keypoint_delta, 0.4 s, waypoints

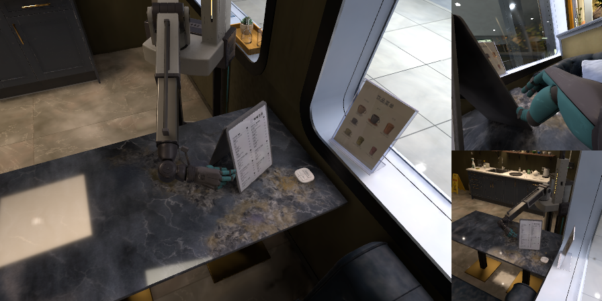R 38 878 691, 71 48 51, 69 -34 -64, 32, tips 15 24 122, 24 71 123, 6 71 123, -9 32 79, -18 32 70. Camera 1024, 2 74 67, 100 -3 0

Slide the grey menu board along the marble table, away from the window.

R533523527508497491491505508t501511498i499494499m500494498r500499498l501500499
